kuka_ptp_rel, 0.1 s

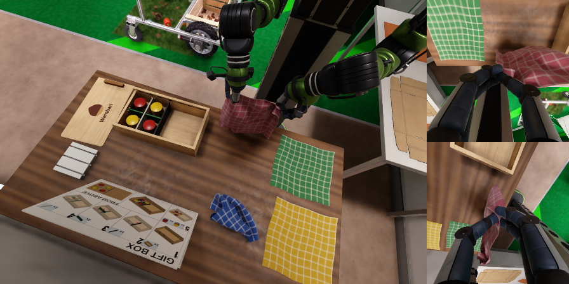R joints 9 -19 132 21 -88 148, 352 -227 287, -14 -2 -99, -87 -48 13, 0, tips 0 -5 145, 12 4 146, -12 4 147. L joints -33 -3 117 36 -95 130, 350 -36 292, -8 2 -100, -7 -100 -1, 0, tips 0 3 144, 12 -1 147, -12 -4 145. Torso joints 843. Base. Camera 777 -179 813, -41 -8 -91, -34 94 7

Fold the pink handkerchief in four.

R: PTP_REL {A1 -0.02, A2 -0.06, A3 0.10, A4 -0.01, A5 -0.03, A6 0.03}
L: PTP_REL {A1 -0.01, A2 -0.08, A3 0.06, A4 0.00, A5 0.03, A6 -0.01}
